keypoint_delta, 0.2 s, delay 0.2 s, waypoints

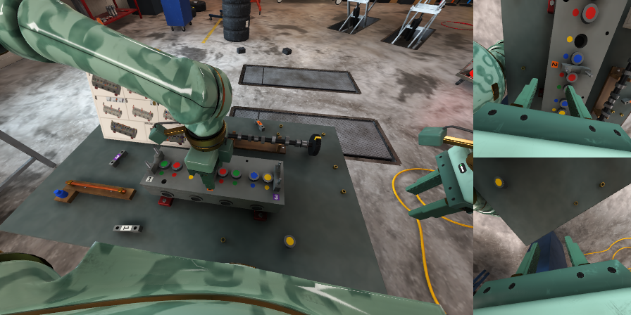R 372 315 121, -1 100 0, 47 1 88, 50. L -54 331 198, -1 100 0, 22 0 98, 56. Base. Camera 529, 0 80 59, 100 0 0

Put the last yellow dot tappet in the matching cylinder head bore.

R499500499502500501501499502 L588509459513499497493499503 B500500499
